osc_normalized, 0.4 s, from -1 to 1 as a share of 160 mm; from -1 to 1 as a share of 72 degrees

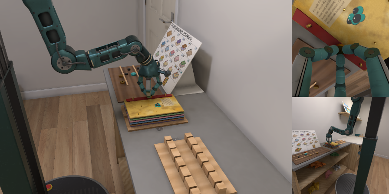R 473 24 80, 0 0 -100, -98 -19 0, 11, tips 0 -13 149, 12 7 149, -12 7 150. Base. Camera 212 -948 630, 21 84 -49, 97 -25 0

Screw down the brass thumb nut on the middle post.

[0.000, 0.000, 0.000, 0.000, 0.000, 0.000, 0.45, 0.000, -0.083, 0.025, 0.096, 0.057, 0.032, -0.096, 0.057, 0.037, 0.000, 0.000, 0.000]
